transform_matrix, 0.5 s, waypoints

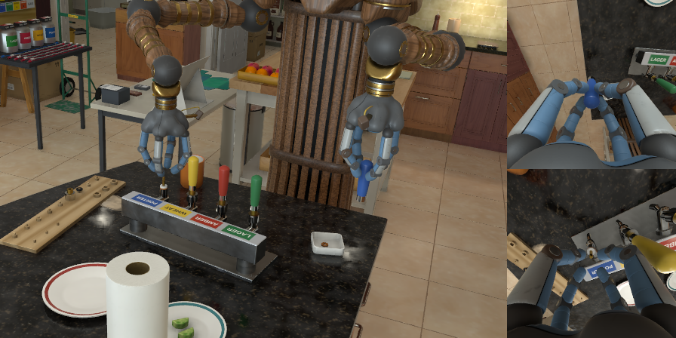R 782 -170 189, 0 0 -100, 96 28 0, 37, tips 0 -28 179, 28 0 178, -1 29 179, -29 0 179. L 864 418 360, 0 0 -100, 71 -71 0, 22, tips 0 21 178, 20 1 179, 0 -21 179, -21 0 178. Base. Camera 2074 653 860, -85 -36 -40, -42 90 8
right matrix: -0.280 0.960 0.000 0.782 0.960 0.280 -0.003 -0.170 -0.002 -0.001 -1.000 0.189; gripper: 0.037; thumb: 0.000 -0.028 0.179; index: 0.028 0.000 0.178; middle: -0.001 0.029 0.179; ring: -0.029 0.000 0.179
left matrix: 0.708 0.706 0.000 0.864 0.706 -0.708 0.000 0.418 0.000 0.000 -1.000 0.360; gripper: 0.022; thumb: 0.000 0.021 0.178; index: 0.020 0.001 0.179; middle: 0.000 -0.021 0.179; ring: -0.021 0.000 0.178
base: 0.000 0.000 0.000

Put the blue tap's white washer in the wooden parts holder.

right matrix: -0.282 0.959 0.001 0.782 0.959 0.282 0.000 -0.172 -0.001 0.001 -1.000 0.135
left matrix: 0.708 0.706 0.000 0.864 0.706 -0.708 0.000 0.418 0.001 0.000 -1.000 0.361; gripper: 0.007; thumb: -0.002 0.010 0.173; index: 0.006 0.001 0.171; middle: -0.001 -0.004 0.170; ring: -0.003 0.000 0.168
